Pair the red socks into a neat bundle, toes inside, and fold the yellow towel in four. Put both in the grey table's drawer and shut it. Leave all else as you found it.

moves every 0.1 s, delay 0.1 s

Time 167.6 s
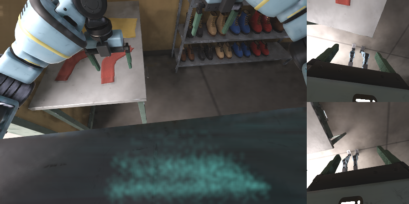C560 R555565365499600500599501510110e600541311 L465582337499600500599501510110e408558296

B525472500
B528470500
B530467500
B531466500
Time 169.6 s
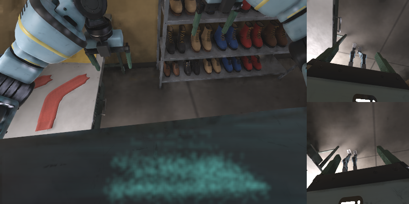C560 R555565365499600500599501510110e601541312 L465583337499600500599501510110e409558297

B517481500
B514485500
B511488500
B508491500
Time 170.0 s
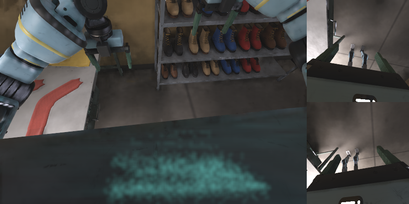C560 R555565365499600500599501510110e600541310 L465583337499600500599501510110e407558296

B505495500
B502498501
B504497507
B511494517
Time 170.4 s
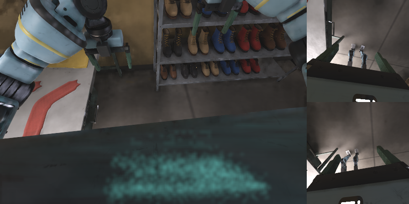C560 R555565365499600500599501510110e600541310 L465583337499600500599501510110e407558296

B520489528
B529485538
B536482547
B542479556
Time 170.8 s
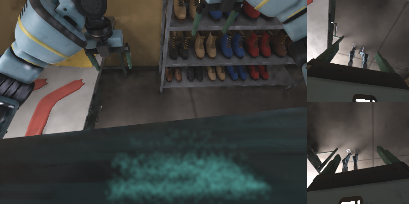C560 R555565365499600500599501510110e599541315 L465582337499600500599501510110e407558297

B547477564
B551475570
B554474574
B557473577
